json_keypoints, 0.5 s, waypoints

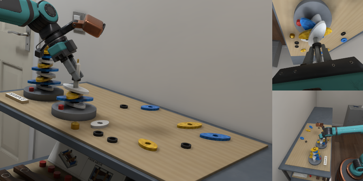R 610 79 143, 46 -41 -79, 67 75 0, 27. Base. Camera 61 -1079 417, 55 80 -23, 84 -54 11
{"arm": {"points": [555.2, 127.7, 237.8, 594.3, 61.5, 142.8, 625.5, 96.4, 142.9]}, "base": [0.0, 0.0, 0.000]}

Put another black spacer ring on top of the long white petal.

{"arm": {"points": [554.9, 127.5, 214.1, 589.4, 55.9, 119.0, 630.2, 102.4, 119.0]}}
